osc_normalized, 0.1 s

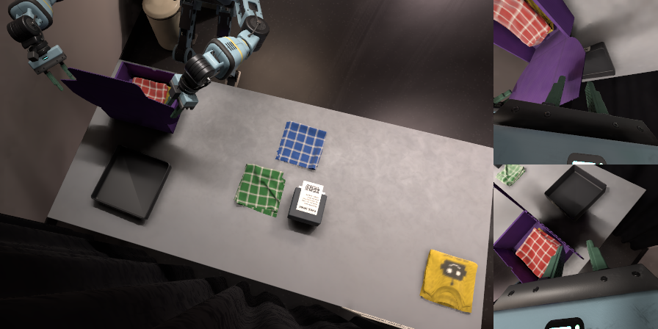R 728 -207 1059, 41 50 -76, 77 -64 0, 41. L 727 199 1060, 41 -50 -77, 76 65 -2, 39. Base. Camera 1167 643 2142, -28 -12 -95, -28 96 -4

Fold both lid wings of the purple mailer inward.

[0.000, -0.004, 0.000, -0.014, 0.000, 0.000, 0.30, 0.006, -0.012, -0.001, 0.000, -0.013, -0.013, 0.34, 0.000, 0.000, 0.000]
